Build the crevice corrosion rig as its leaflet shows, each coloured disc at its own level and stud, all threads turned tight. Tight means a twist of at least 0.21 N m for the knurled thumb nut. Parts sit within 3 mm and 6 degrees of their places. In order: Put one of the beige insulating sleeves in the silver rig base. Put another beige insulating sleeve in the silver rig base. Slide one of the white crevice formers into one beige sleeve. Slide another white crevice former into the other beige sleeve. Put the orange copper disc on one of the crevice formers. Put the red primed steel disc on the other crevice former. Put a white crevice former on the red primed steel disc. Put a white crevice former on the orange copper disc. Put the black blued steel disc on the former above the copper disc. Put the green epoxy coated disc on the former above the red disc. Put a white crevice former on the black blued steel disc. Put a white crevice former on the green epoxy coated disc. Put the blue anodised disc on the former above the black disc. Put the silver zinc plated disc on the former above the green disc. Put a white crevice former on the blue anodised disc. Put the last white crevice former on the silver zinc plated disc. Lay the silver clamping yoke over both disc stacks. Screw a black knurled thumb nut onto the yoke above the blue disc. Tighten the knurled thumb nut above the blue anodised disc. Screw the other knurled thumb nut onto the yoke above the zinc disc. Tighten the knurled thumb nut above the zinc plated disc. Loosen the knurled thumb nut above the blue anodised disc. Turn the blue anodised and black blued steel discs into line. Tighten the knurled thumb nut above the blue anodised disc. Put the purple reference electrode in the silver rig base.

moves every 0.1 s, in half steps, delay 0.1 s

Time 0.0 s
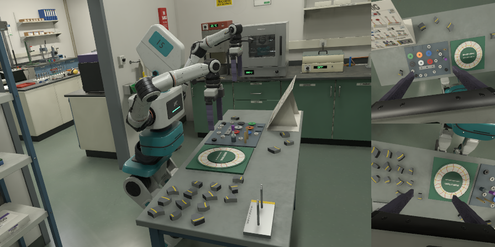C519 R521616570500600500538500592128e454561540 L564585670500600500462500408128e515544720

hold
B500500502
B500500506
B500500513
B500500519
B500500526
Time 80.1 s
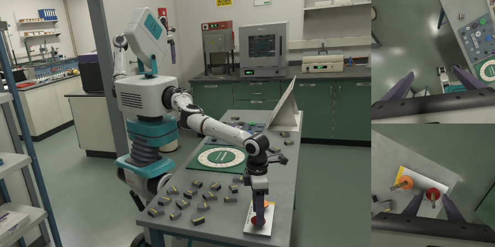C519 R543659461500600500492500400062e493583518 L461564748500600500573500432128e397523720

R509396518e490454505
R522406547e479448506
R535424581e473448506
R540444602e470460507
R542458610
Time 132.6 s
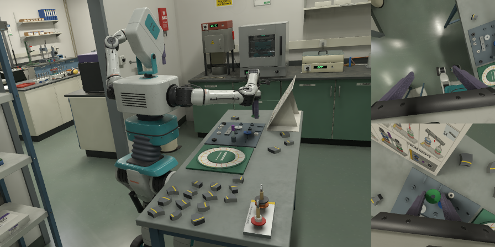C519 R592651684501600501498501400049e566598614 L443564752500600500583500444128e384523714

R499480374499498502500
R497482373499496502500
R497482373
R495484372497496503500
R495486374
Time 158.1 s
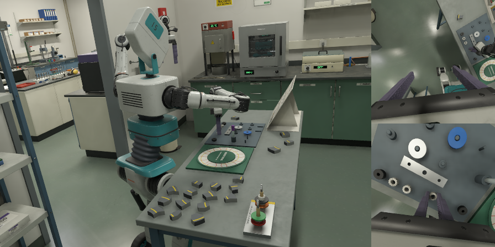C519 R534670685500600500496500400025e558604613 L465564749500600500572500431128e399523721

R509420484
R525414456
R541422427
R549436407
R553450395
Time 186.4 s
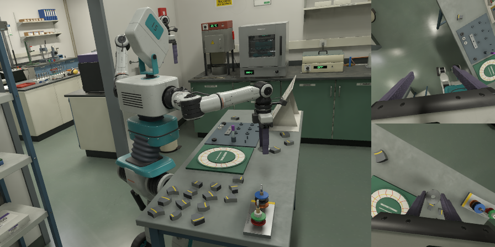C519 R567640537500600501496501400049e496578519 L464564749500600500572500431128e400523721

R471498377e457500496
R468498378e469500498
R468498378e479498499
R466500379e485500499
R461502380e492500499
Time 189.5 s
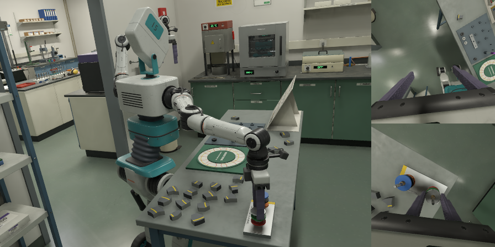C519 R543659461499600500496500400049e494588518 L464564749500600500572500431128e400523721

hold
hold
hold
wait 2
R500484500501500498500
R500466500
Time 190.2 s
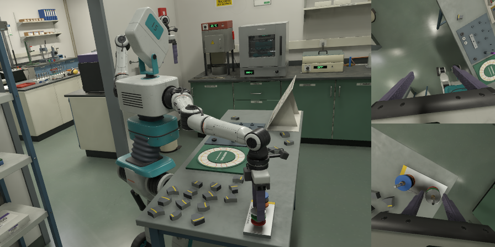C519 R543658461500600500496500400062e494588518 L465564749500600500572500431128e400523721

R501440503
R506420513500500500476e493462502
R519416544500498500500e477462501
R533424578500496500500e464466501
R540442602500494500500
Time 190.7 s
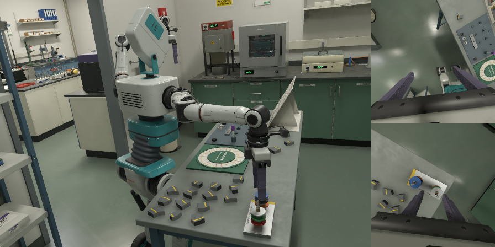C519 R546640468500600500497500400060e491580518 L464564749500600500572500431128e400523721

R544460615502494501500
R544472622502494501500
R543480626503494499500e496496501
R540488629503494499500
R537492630504494501500
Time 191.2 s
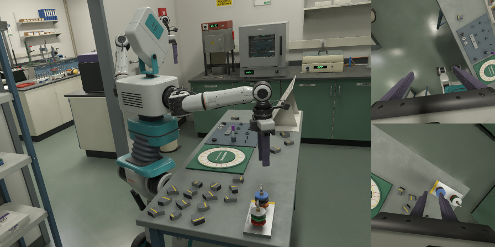C519 R558631499501600498503498400038e485574518 L464564749500600500572500431128e400523721

R536494629504494501500
R532498633503494499500e531502502
R526502633503494499500e539506502
R524502632502494501500e547502505
R522504633502494501500e556502508
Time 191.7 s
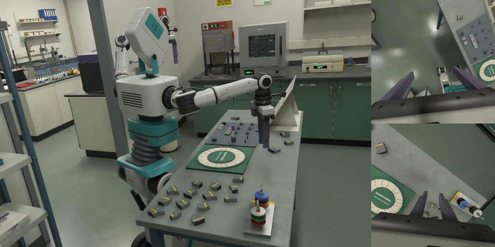C519 R566629535500600499508499400038e492573519 L464564749500600500572500431128e400523721

R517508634504492499500
R512508632504492499500
R507510633502494501500
R505512632502494501500
R501512631502494501500
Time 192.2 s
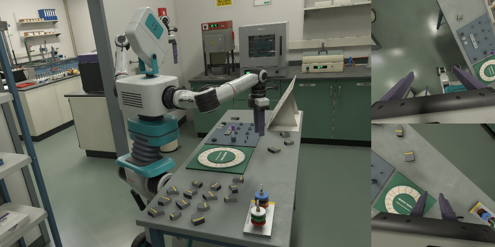C519 R570632572500600499515499401038e511573523 L464564749500600500572500431128e399522721

R497514632502494501500e593534545
R493516632503494499500
R491514632503494499500
R487516630500492500500
R483518629500492500500
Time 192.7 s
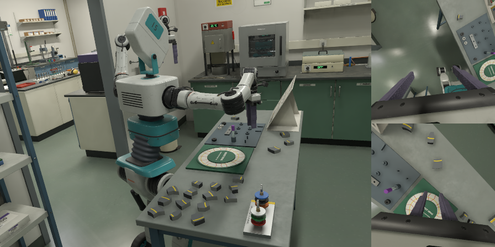C519 R568636612500600499522499402038e543586544 L464564749500600500572500431128e400523721

R479520628502494501500
R474522626502494501500
R469522627502494501500e549534615
R467522626503494499500e537514611
R465524625503492499500e528498614
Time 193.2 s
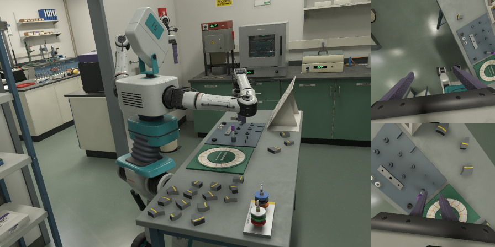C519 R561642647500600500527500404038e559597575 L465564749500600500572500431128e400523721

R462526624501492498500e518500618
R460528622503494499500e507510614
R456530620502494501500e496514614
R453534619502494501500
R451536617503494499500
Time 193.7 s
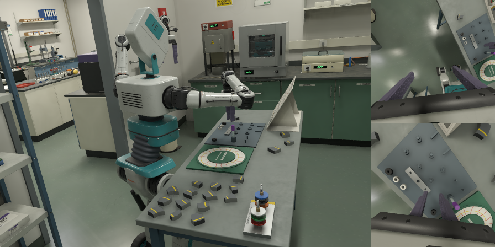C519 R551649677500600499533499405038e561598602 L465564749500600500572500431128e400523721

R451538610503492499500
R456540595
R464540577
R477536551
R486532529502498501500
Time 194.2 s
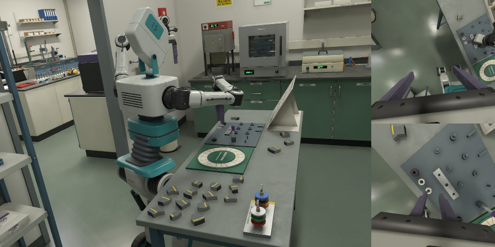C519 R538660704501600499536499407038e551602632 L464564749500600500572500431128e400523721

R496522513
hold
R500502500
hold
hold
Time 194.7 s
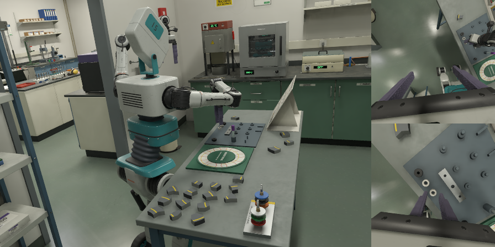C519 R538663706500600500537499407038e550604633 L464564749500600500572500431128e400523721

R502514501502500501500
R500530500
R500540500
R500540500500500500483
R500526500
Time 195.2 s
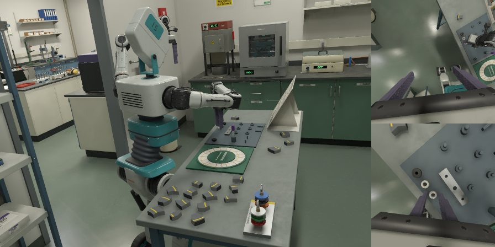C519 R538671706500600500537500407038e550607632 L465564749500600500572500431128e400523721

R500510500
R500502500
hold
hold
R500502500500500500495
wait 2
R500488500
R501470496
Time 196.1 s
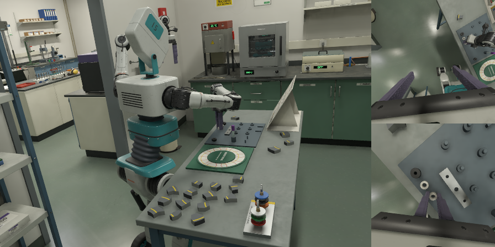C519 R538671706500600500537500407024e550607632 L465564749500600500572500431128e400523721

R514450475
R527438450
R540438423
R549446402
R552454393
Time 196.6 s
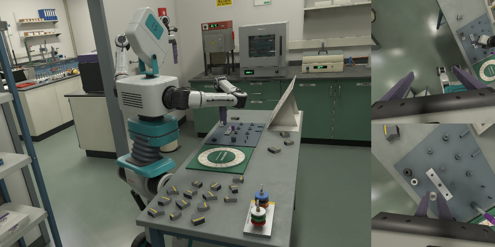C519 R546656690501600501537501407024e558601616 L465564749500600500572500431128e400523721

R551460388
R549466383
R545470382
R543472381
R540474378
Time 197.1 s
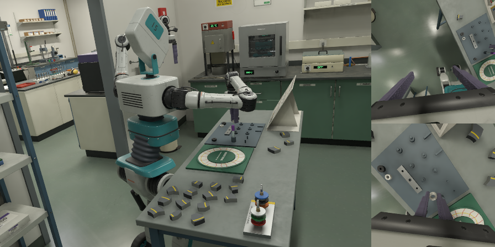C519 R558647661500600501537501407024e561597591 L465564749500600500572500431128e400523721

R536478377
R534480376
R530480375
R526482374
R522482375
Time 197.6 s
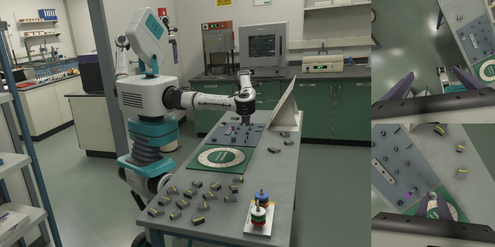C519 R568641624500600501537501407024e549589552 L465564749500600500572500431128e400523721

R518484373
R516486373
R512486373
R506488372e411476437
R504490373e410486446
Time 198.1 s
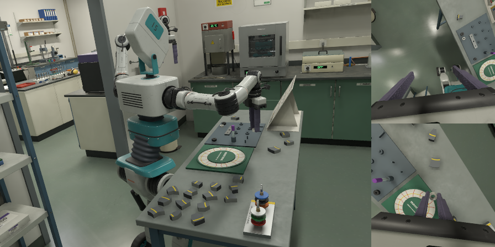C519 R571637588500600501537501407024e525580529 L464564749500600500572500431128e400523721

R500490372e415488458
R496492370e417490464
R492492371
R489494372
R485496373
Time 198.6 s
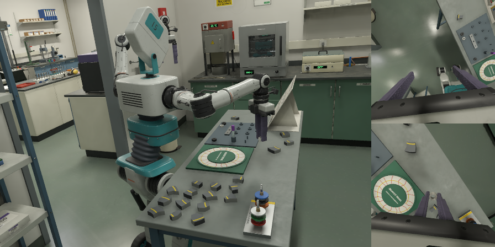C519 R570635556500600501537501407024e506578521 L464564749500600500572500431128e399522721

R482498374e442500490
R478498373e450506492
R474500374e458506495
R471504375e465500497
R469506376e469502498
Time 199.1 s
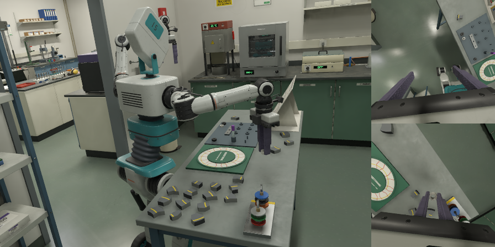C519 R563634521500600502537502407024e490578518 L464564749500600500572500431128e400523721

R466510379e477502499
R464514385e488504498
R467518401e494508498
R472524419
R482526446
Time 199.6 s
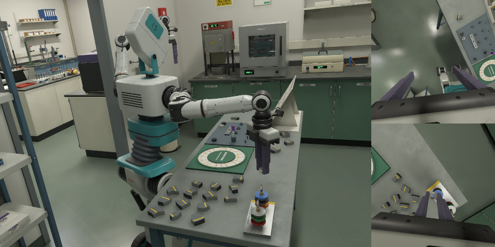C519 R554638491500600502537502407024e485579518 L465564749500600500572500431128e400523721

R491524470
R497516489497500501500
R501506498
R500502500
hold
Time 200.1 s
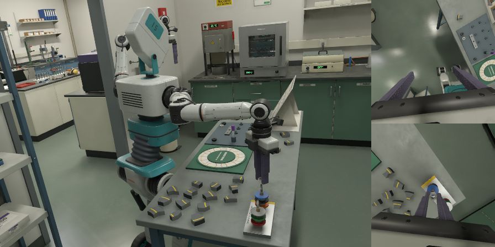C519 R552643484500600500537500407024e485581518 L465564749500600500572500431128e400523721

hold
hold
R500508500
R500520500
R500530500
R500534500
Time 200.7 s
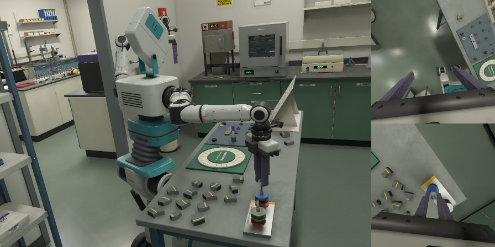C519 R552647484500600501537501407024e485583517 L465564749500600500572500431128e400523721

R500540500499500497500
R500542500
R500530500500500500500e498522499
R502516501e502514501
R500506500
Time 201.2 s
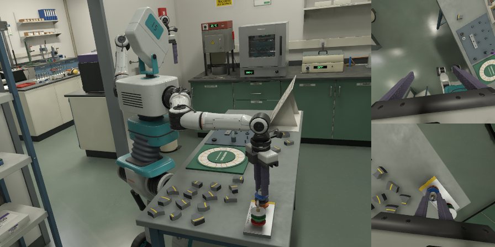C519 R552655484500600500537500407024e484587517 L465564749500600500572500431128e400523721

hold
hold
hold
R500500500500500500513
hold
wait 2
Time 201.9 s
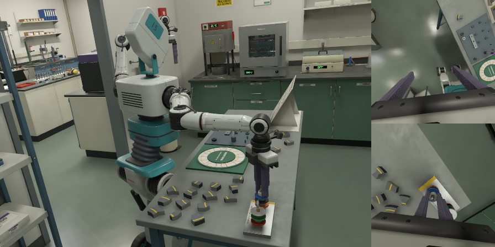C519 R551656484500600500537500407035e484587517 L464564749500600500572500431128e400523721

hold
hold
R500484500
R500468500
R499452502
R504442508
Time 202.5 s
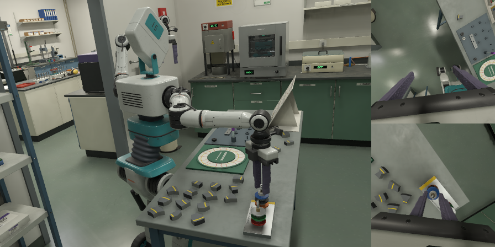C519 R551649485500600500537500407037e484584517 L465564749500600500572500431128e400523721

R514446536
R526460568e499486502
R534474595e508492501
R541482614e515496501
R539490624500498500500e521496501
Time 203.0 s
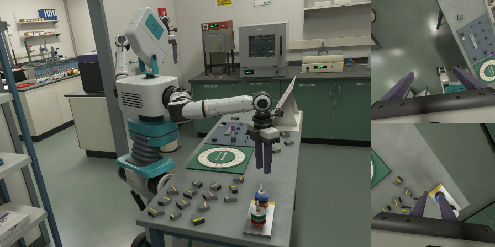C519 R558640501500600500537500407037e484580518 L464564749500600500572500431128e400523721

R537494626e529498501
R534498627e539500502
R532500628e547498505
R529504629e554500507
R525504630502498501500e560504509
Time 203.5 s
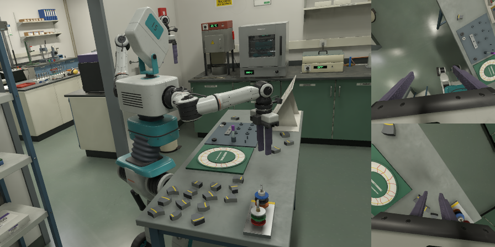C519 R568638540500600499538499407037e497579519 L464564749500600500572500431128e400523721

R520504631e567504513
R519506630e573506520
R514508631
R510508630
R506510630503498499500
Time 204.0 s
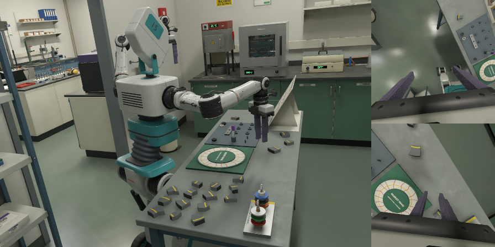C519 R573640573500600499538499408037e514580523 L465564749500600500572500431128e400523721

R503510632
R500510630
R497512632
R493514630
R489514629
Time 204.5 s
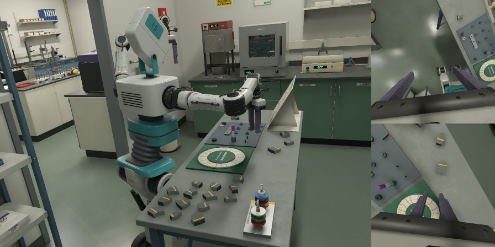C519 R573643613500600499539499408037e544587545 L465564749500600500572500431128e400523721

R483514629502498501500
R481514629e559520603
R477514627e548518610
R475514629e539518614
R471518627
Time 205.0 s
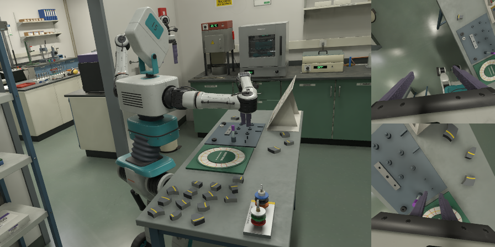C519 R567648648500600499540499408037e559593576 L464564749500600500572500431128e400523721

R467518626503498499500
R463518625
R462520624
R458522621
R456522620
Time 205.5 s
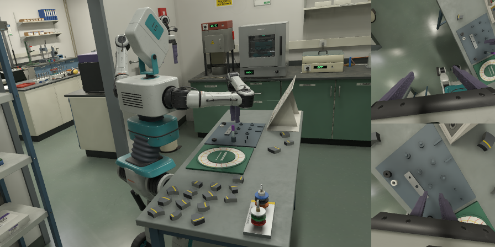C519 R557653683500600499541499409037e560597609 L465564749500600500572500431128e400523721

R455524620503498499500
R454526615
R458526598
R464526579
R476524555
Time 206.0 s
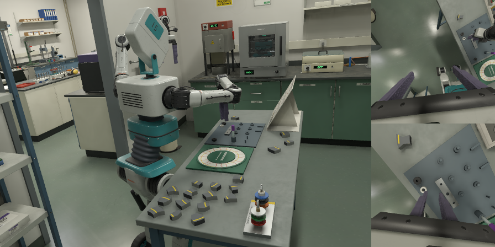C519 R545659710500600499541499409037e551599634 L464564749500600500572500431128e400523721

R486522536
R494516517
hold
R502502501
hold
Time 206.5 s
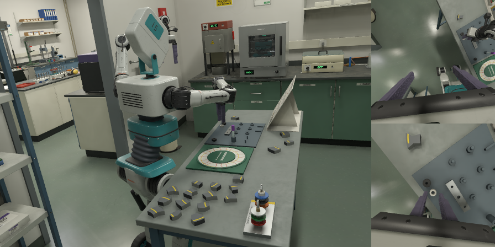C519 R543663716500600500541500409037e545600641 L465564749500600500572500431128e400523721

hold
hold
R500514500499500502500
R498528499
R498538499
R500540500500500500483
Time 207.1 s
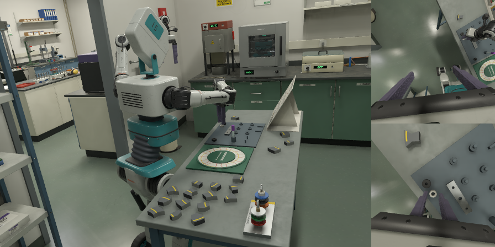C519 R542667716499600500541500409037e545602641 L465564749500600500572500431128e400523721

R500526500
R500510500
hold
R500502500
hold
R500500500500500500495
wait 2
R500488500
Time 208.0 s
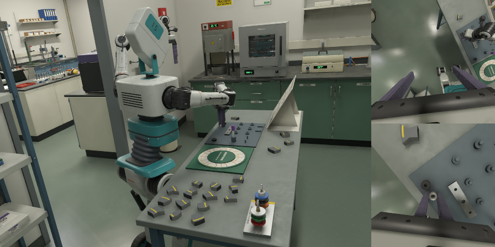C519 R543672716500600500541500409024e544604641 L465564749500600500572500431128e400523721

R504472495
R514460471
R526456441
R539458414
R545462395
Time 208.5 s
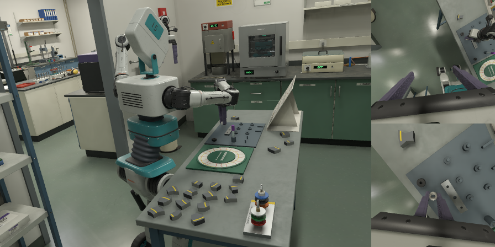C519 R547663708500600501541501409024e553601629 L464564749500600500572500431128e400523721

R546468385
R545472380
R542476377
R540478376
R538480376
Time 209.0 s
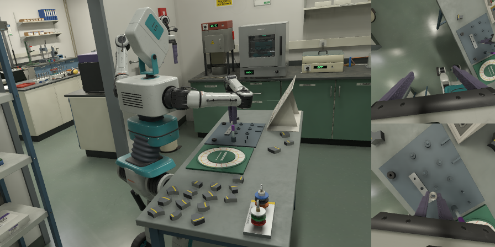C519 R558655679500600501541501409024e561599604 L465564749500600500572500431128e400523721

R535480375
R531482373
R529484373
R527484372
R523484373
